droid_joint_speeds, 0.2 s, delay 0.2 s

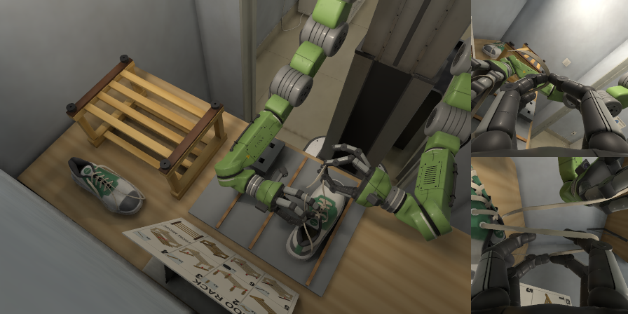R joints 4 10 39 31 131 -117 -62, 548 20 184, -1 100 5, 0 -5 100, 40, tips 18 -27 140, 18 29 147, -18 8 132, -18 -7 132. L joints 8 -26 66 61 135 -119 96, 450 -3 295, 1 -100 5, -73 3 69, 0, tips 18 3 143, 18 -8 144, -18 -31 146, -18 38 146. Torso joints 749. Base. Camera 878 60 1024, -38 -31 -87, -57 82 -4

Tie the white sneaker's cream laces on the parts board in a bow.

[0.00, 0.01, -0.01, -0.01, 0.00, 0.00, 0.00, 0.67, 0.000, 0.000, 0.000, 0.000, 0.000, 0.000, 0.000, 0.000, 0.000, 0.000, 0.000, 0.000, 0.08, -0.03, -0.24, 0.20, 0.09, -0.13, -1.17, 1.00, 0.000, 0.000, 0.000, 0.000, 0.000, 0.000, 0.000, 0.000, 0.000, 0.000, 0.000, 0.000, 0.000, 0.000, 0.000, 0.00]
